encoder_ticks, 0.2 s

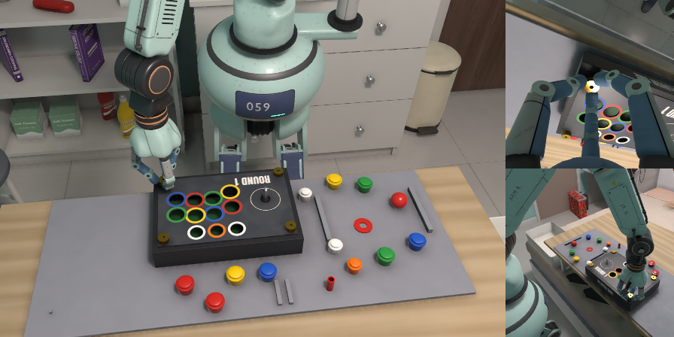R joints 32 30 119 10 25 -126, 342 -229 860, 1 0 -100, 8 100 0, 14, tips 0 -13 146, 15 6 145, -12 11 146. Torso joints 283. Base. Camera 1059 -87 1583, -71 4 -70, 5 100 1
2414,2386,3406,2159,2327,610,14,0,-13,146,15,6,145,-12,11,146,283,0,0,2048

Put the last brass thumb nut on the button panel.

2412,2385,3408,2152,2325,959,0,1,-2,140,-3,2,137,-1,-1,140,283,0,0,2048
